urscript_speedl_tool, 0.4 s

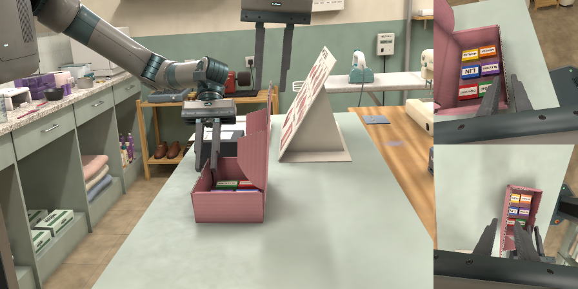R 96 148 877, -11 99 2, -98 -11 14, 36. L -50 345 980, -10 74 -66, -99 0 15, 24. Base. Camera 406, -2 29 96, 100 7 0

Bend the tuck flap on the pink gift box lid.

speedl(in_tool([0.000, 0.001, 0.036, 0.00, 0.00, 0.00]), a=5) # right
rq_move(184) # right
speedl(in_tool([-0.001, -0.001, 0.002, 0.01, 0.00, -0.02]), a=5) # left
rq_move(255) # left
set_base([0.000, 0.000, 0.000])
